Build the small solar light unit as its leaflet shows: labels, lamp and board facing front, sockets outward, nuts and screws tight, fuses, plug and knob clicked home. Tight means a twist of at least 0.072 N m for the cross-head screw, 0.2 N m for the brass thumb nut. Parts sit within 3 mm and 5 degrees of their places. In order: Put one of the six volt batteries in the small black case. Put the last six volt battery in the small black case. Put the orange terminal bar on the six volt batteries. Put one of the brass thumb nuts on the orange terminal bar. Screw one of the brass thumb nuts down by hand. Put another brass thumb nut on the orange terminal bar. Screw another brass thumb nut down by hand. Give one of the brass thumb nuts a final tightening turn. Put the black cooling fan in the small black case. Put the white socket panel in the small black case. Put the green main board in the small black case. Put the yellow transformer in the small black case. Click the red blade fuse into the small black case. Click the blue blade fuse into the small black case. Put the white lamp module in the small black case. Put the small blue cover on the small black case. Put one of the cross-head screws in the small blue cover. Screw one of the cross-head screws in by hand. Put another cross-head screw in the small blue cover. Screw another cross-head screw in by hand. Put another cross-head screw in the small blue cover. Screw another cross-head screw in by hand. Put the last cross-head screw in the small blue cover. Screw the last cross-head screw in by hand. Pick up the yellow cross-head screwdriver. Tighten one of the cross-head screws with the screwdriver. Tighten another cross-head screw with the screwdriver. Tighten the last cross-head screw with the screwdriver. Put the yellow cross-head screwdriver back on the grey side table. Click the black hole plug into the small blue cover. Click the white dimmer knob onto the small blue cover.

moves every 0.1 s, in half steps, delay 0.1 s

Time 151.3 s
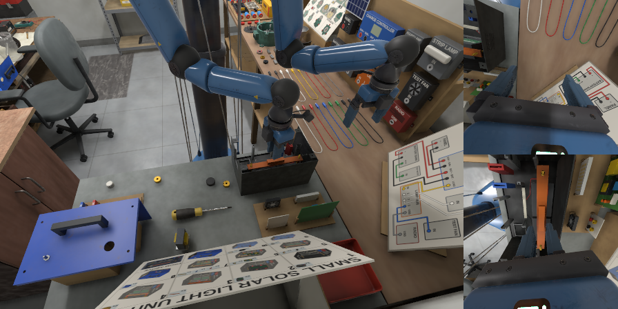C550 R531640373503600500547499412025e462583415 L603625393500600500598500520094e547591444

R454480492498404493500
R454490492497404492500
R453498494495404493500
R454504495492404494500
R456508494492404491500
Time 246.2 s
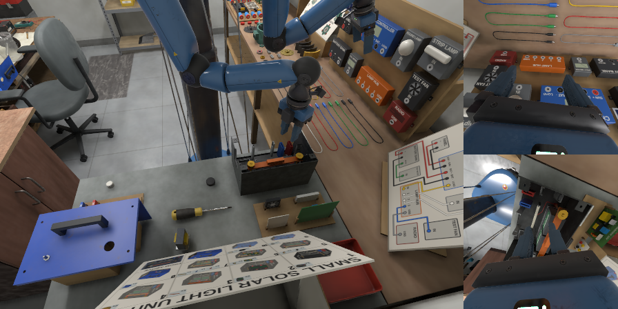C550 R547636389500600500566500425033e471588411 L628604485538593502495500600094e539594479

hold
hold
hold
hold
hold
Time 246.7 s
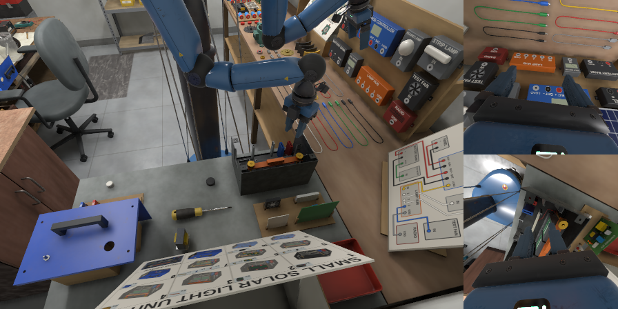C550 R550636392500600500570500428033e473588411 L627604491537593503491500600094e539594482

hold
R501500498500490500500
R501502496500476500500
R504504493500454500500
R505506488500434500500
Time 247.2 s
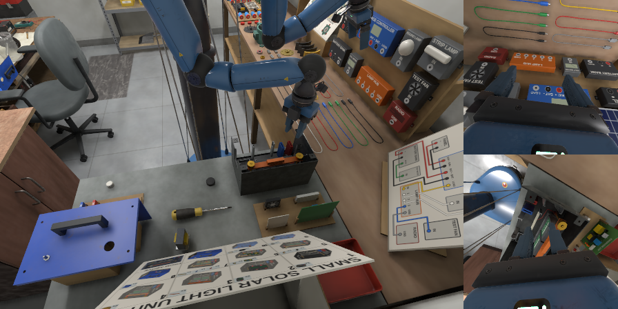C550 R550636392500600500576500435033e473588411 L627604491537593503491500600094e539594482

R506508484500422500500
R506508484500414500500
R507506485500410500500
R507508485500410500500
R509508484500412500500
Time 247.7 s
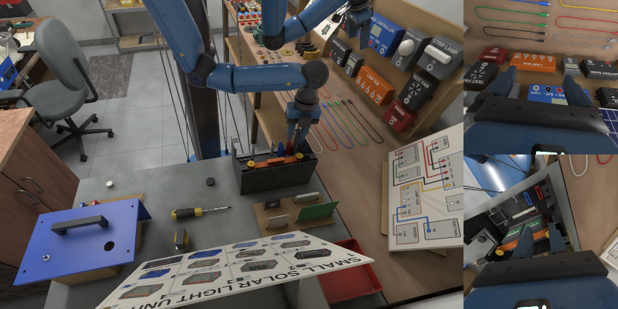C550 R552638388500600500600500505033e475587410 L627604491537593503491500600094e539594482

R507508482500410500500
R506508484500410500500
R507508485500410500500
R507508485500410500500
R506508484498412499500
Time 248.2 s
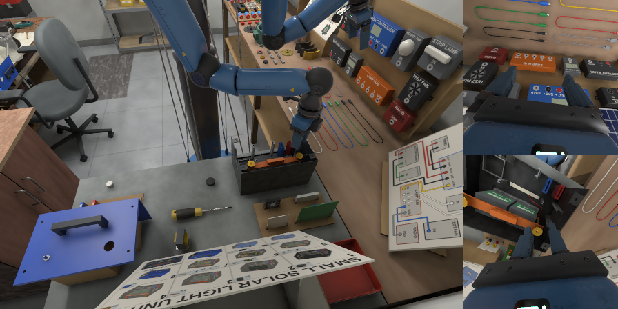C550 R554641383500600500561500579033e478586407 L627604491537593503491500600094e539594482

R506506484498414499500
R506506487500420500500
R505506488500434500500
R505504491500448500500
R502502494500464500500
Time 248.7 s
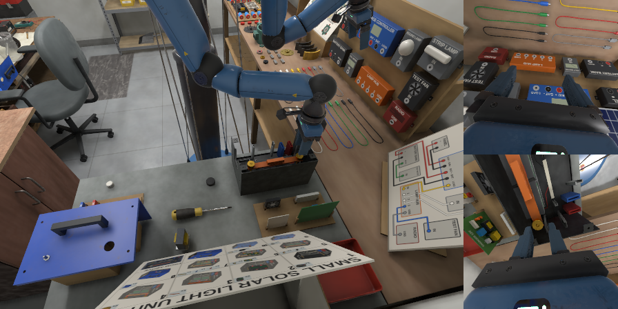C550 R556643379500600500488500599033e480585406 L627604491537593503491500600094e539594482

R500502497500478500500
R501500498
hold
hold
hold
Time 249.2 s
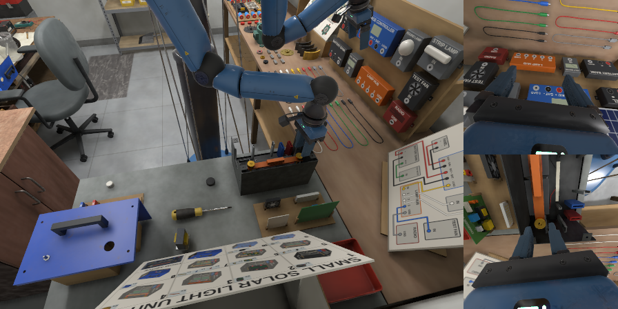C550 R556643378500600500470500595033e481584405 L627604491537593503491500600094e539594482

hold
R497508497500498500500
R494520495
R495530496
R498534499
R500526500498500499500
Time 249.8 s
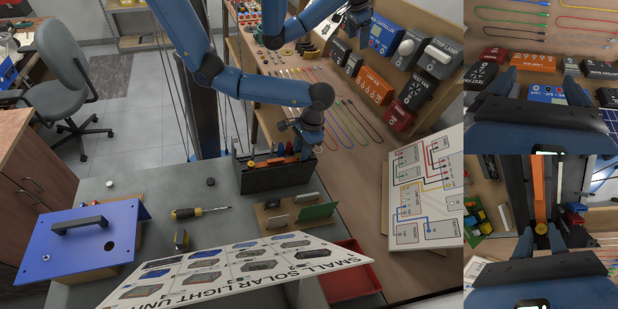C550 R555648378500600500469500595033e480584405 L627604491537593503491500600094e539594482

R500518500
hold
hold
R500500500500500500467
hold
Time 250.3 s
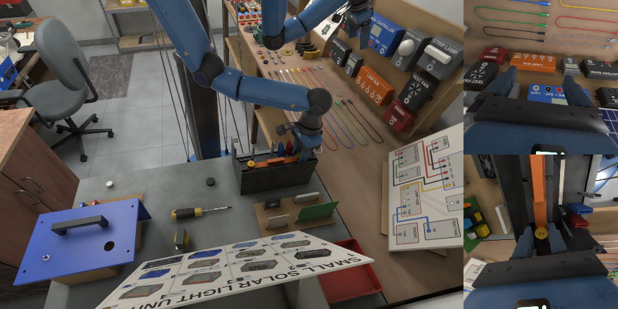C550 R555652378500600500469500595033e480584405 L627604491537593503491500600094e539594482

hold
hold
hold
hold
R500498500500546500500
R500498500500590500500
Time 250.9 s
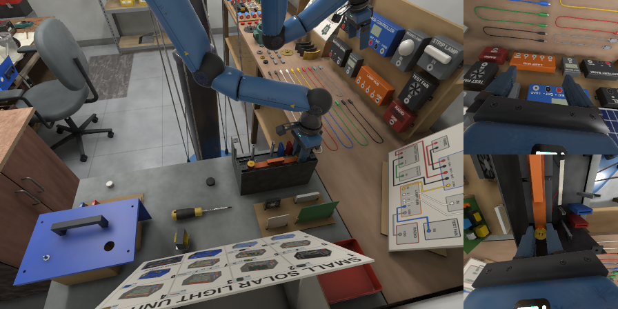C550 R555652378500600500469500595025e481584405 L627604491537593503491500600094e539594482

R501498498500602500500
R501498498500602500500
R501498498500604500500
R501498498500604500500
R501498498500604500500
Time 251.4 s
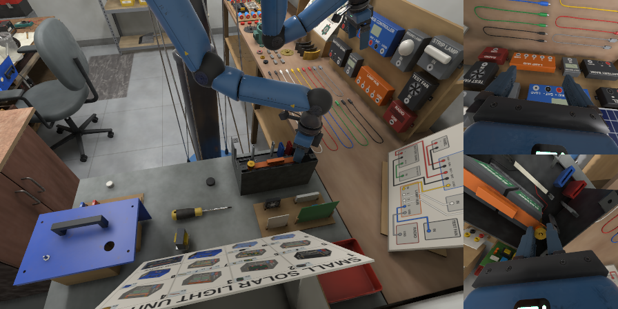C550 R555652378500600500558500581025e481584405 L627604491537593503491500600094e539594482

R500498497498604499500
R498500499498604499500
R500500500500604500500
R500500500500604500500
R500500500500604500500
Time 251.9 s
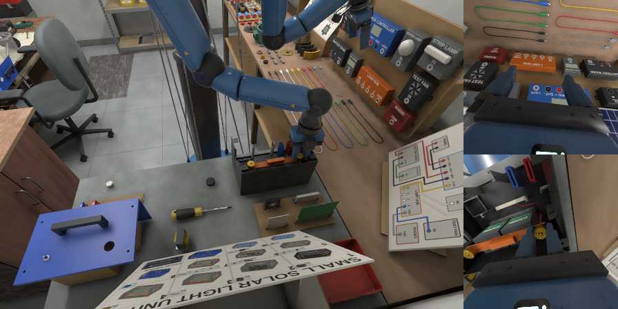C550 R555652378500600500600500495024e481584405 L627604491537593503491500600094e539594482

R500500500500604500500
R500500500500604500500
R500500500500606500500
R500500500498606499500
R501500498498606499500
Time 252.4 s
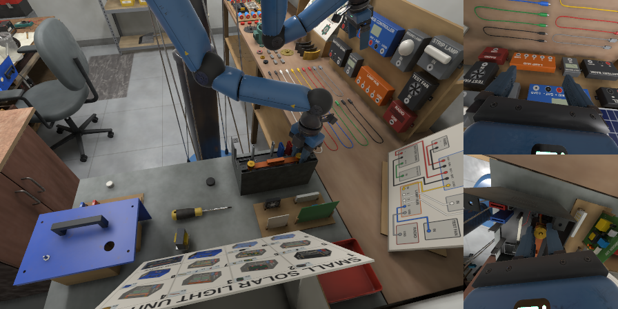C550 R555652378500600500559500419025e481584405 L627604491537593503491500600094e539594482

R501500498500598500510
R498500499500562500507
hold
hold
R500500500
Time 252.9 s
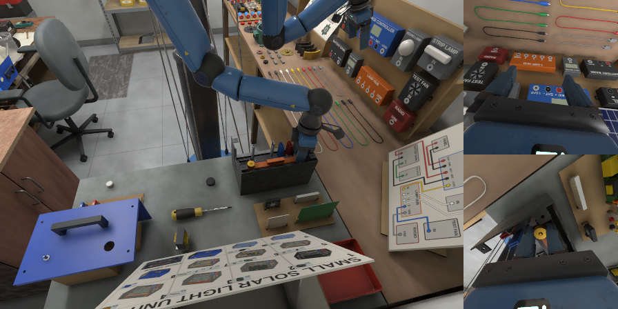C550 R555652378500600500486500401025e481584405 L627604491537593503491500600094e539594482

hold
R500494500500498500500
R500468500500480500500
R500448500500458500500
R500462500500428500500
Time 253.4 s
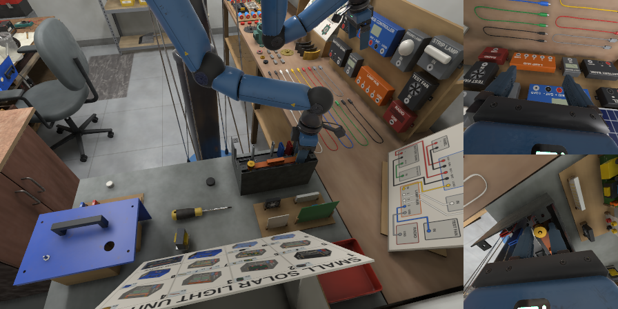C550 R555649378500600500492500400033e480584405 L627604491537593503491500600094e539594482

R499488502500402500500
R499498502500394500500
R500500500500392500500
R500500500500390500500
R500500500500390500500
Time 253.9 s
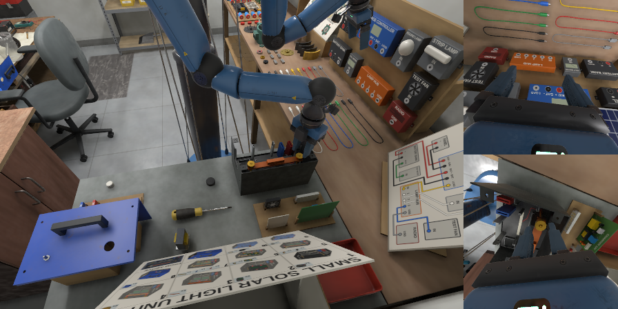C550 R555644378500600500565499424033e480585405 L627604491537593503491500600094e539594482

R500500500500392500500
R500500500499392502500
R500498500499390502500
R500498500500390500500
R500500500500392500500
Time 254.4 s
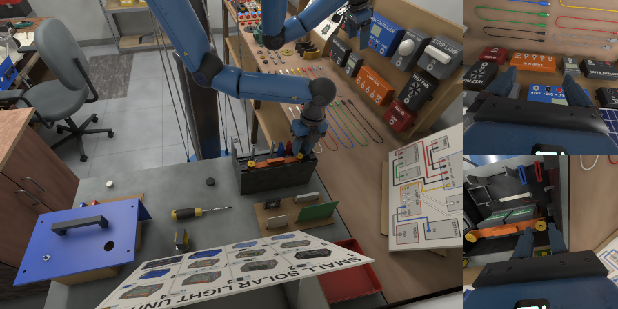C550 R555644378500600499596500530033e480585405 L627604491537593503491500600094e539594482

R500500500500392500500
R500500500500392500500
R500504500499392502500
R500528500499388502500
R500550500500392500500
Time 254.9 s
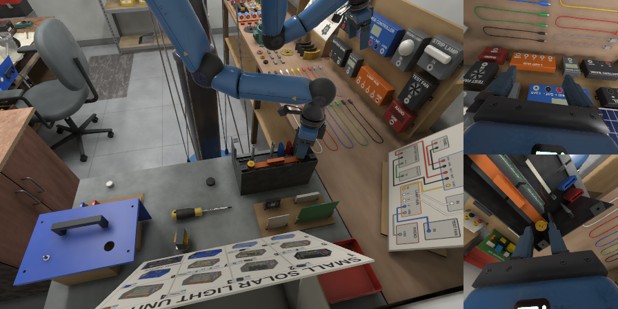C550 R555645378500600500522500597033e480585405 L627604491537593503491500600094e539594482

R498538499500434500500
R500512500500478500467
hold
hold
hold
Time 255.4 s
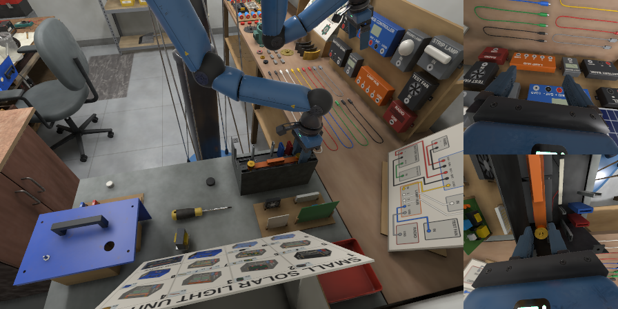C550 R556652378500600500471500596033e481584405 L627604491537593504491500600094e539594482

hold
hold
R498500499500506500500
R498500499500534500500
R498500499500564500500
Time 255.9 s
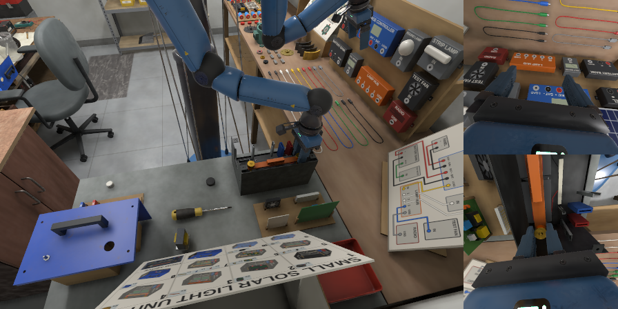C550 R555652378500600500472500596024e481584405 L627604491537593503491500600094e539594482

R500500500500576500500
R501500498500572500500
R501500498500544500500
R501500498500516500500
hold
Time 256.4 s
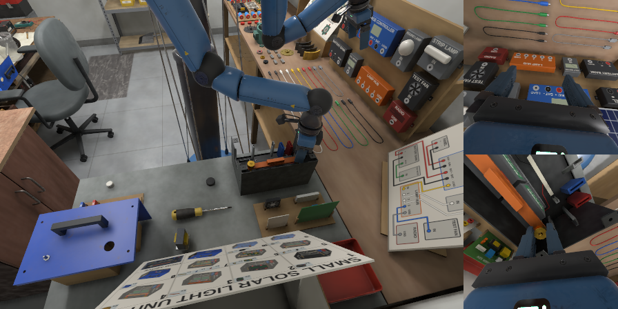C550 R555652378500600500527500596025e481584405 L627604491537593503491500600094e539594482

hold
R498500499500524500500
R498500499500542500500
R498500499498530499500
hold
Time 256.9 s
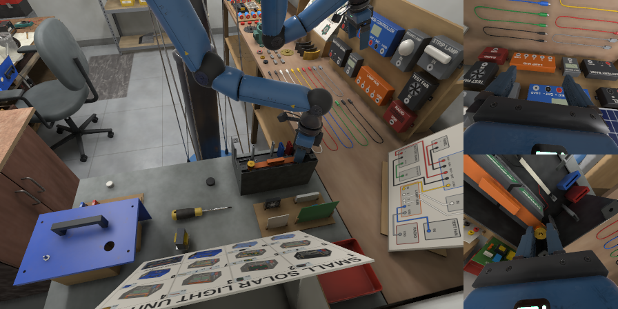C550 R555652378500600500543500590025e481584405 L627604491537593503491500600094e539594482

hold
R498500499500502500510
R498500499500502500508
hold
hold
hold
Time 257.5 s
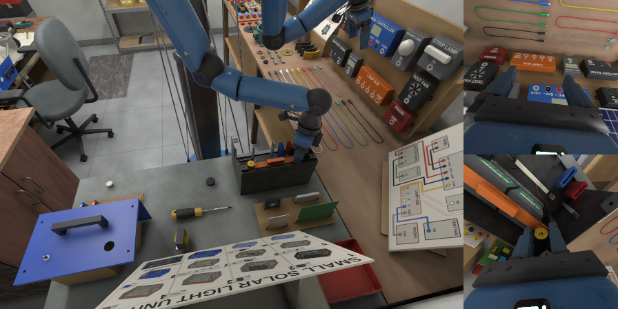C550 R555652378500600500547500588033e480585405 L627604491537593503491500600094e539594482

hold
R502496501
R500482500
R497466497
R485450493497502500500
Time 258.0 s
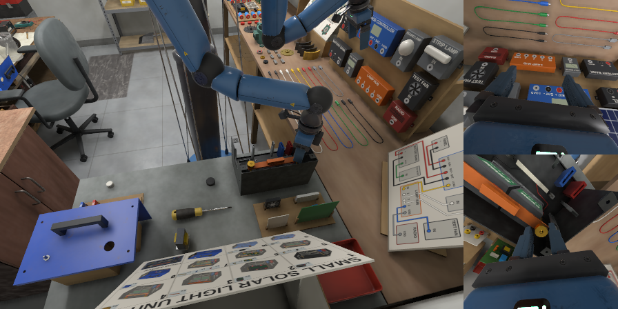C550 R555649377501600500547500588033e480585405 L627604491537593503491500600094e539594482

R473436485496506499500
R451432468494512498500
R430436456491518495500
R416444447490522494500
R410452442490524494500
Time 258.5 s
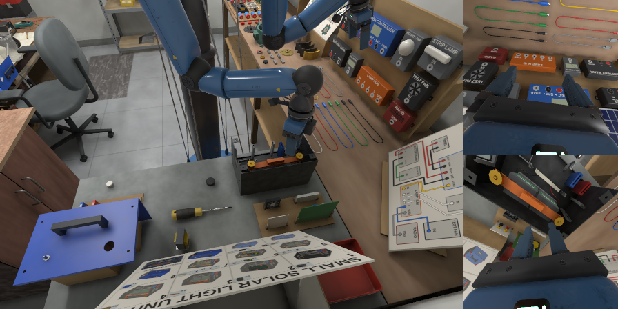C550 R543632370504600493557503582033e471588406 L627604491537593503491500600094e539594482

R406458441488524492500
R406458441488524492500
R407456439488524492500
R409456441489524491500
R407458442489524491500
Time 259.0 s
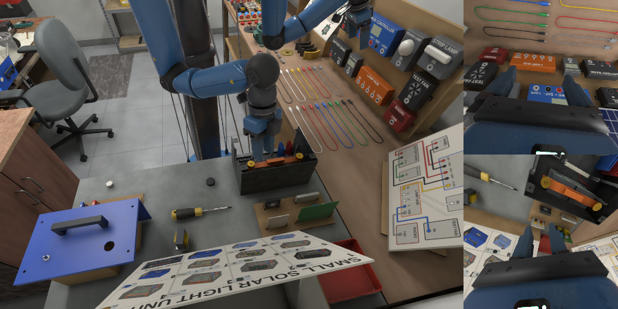C550 R517620353510598482574505567033e455593410 L627604491537593503491500600094e539594482

R407458442489524491500
R409456441489522491500
R410456442491522489500
R421464451491520489500
R436470458491516492500
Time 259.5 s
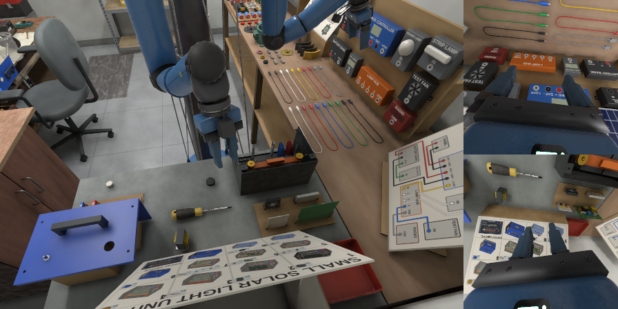C550 R492608338515594471587502549033e447594412 L627604491537593503491500600094e539594482

R457478471494510495500
R475488484497506497500
R488494492
hold
hold
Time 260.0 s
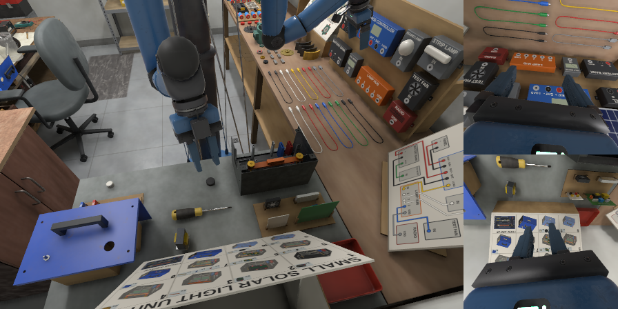C550 R483604332516593466590500543033e445594412 L627604491537593503491500600094e539594482

R500500500500502500500
hold
hold
hold
B500500492
B500500477
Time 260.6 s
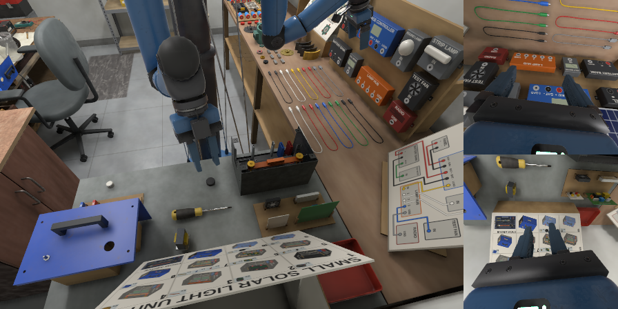C550 R483604332516593466591500542033e445594412 L627604491537593503491500600094e539594482

R498500499 B499500461
B499500449
B499500440
B499500434
B499500432
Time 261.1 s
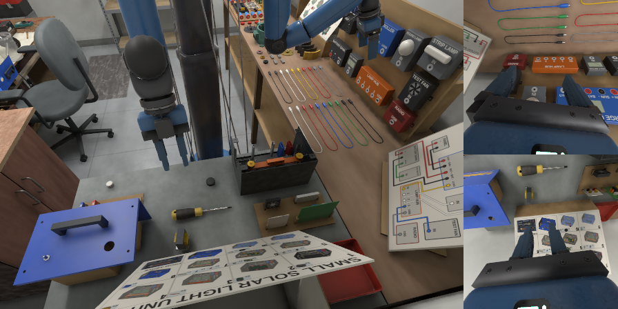C550 R462604333510593464596500527033e437594418 L629604467537593497507500600094e540594472

B499501436
B499501444
B499500454
B500500468
B500500485
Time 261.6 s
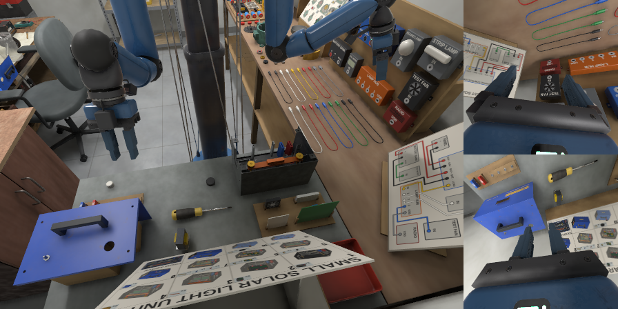C550 R432604340502593462600500505033e427594428 L625604432536593489529500596094e540594458

hold
hold
L495488496500502500500
L486480488502504501472
L466492471506510502500
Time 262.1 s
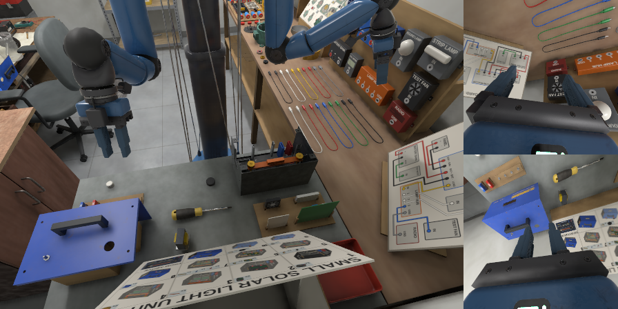C550 R428604341501593462600500502033e426594430 L623603428536593488532500595094e540594456

L445510453509516505500
L427526435510522506500
L418534427510526506500
L416538426510526506500
L414540425511528509500
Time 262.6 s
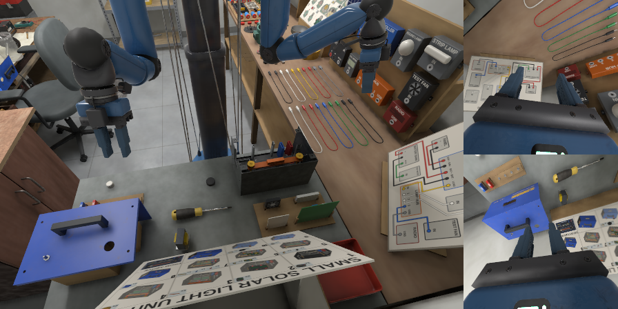C550 R428604341501593462600500502033e426594430 L607606414530595491548494588066e534594457

L414540425511528509500
L416540426508528509500
L414540425508528509500
L413540423508528509500
L413540423508528509500
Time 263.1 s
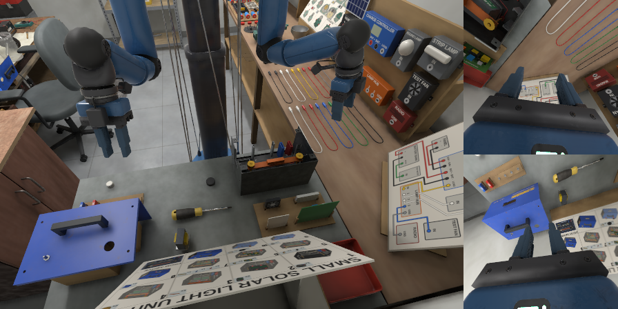C550 R428604341501593462600500502033e426594429 L583618393521598494569489571066e532594457

L416540423507528511500
L416540423505528510500
L416538423505528510500
L413538423505528512500
L414542425504528511500
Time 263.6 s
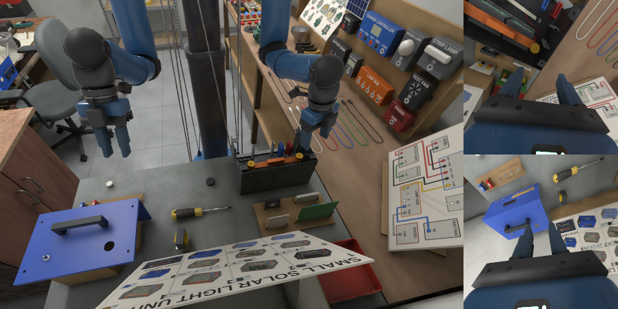C550 R428604341501593462600500502033e426594429 L559629372512599497586491549066e534593448

L419550426504526511500
L422558428504526511500
L431572439502522510500
L443584449501518508500
L462584465500514506500
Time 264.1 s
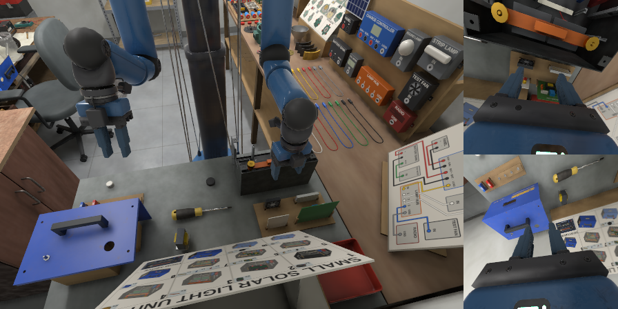C550 R428604341501593462600500502033e426594430 L537645353503600500596497527066e532590432

L478578479499508504500
L491558489
L498534496
L501514498
hold
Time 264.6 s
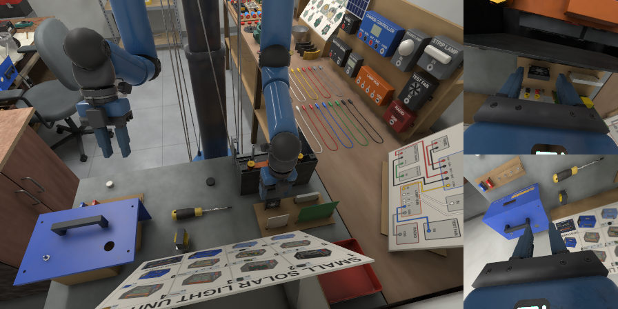C550 R428604341501593462600500502033e426594430 L531662347500600501598499520066e531588425

L501500498
hold
hold
hold
L498508496
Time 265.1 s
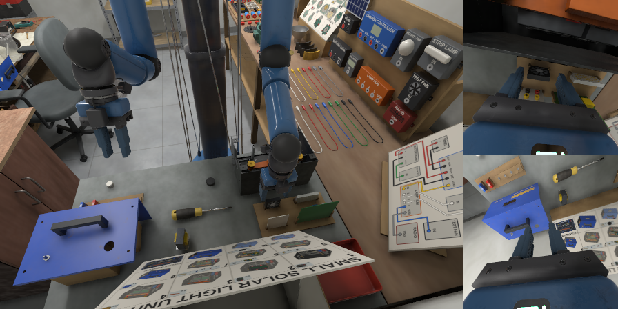C550 R428604341501593462600500502033e426594430 L531663347500600500598500520066e531588425

L497514495
L497516497
L498514499
L500508500
hold
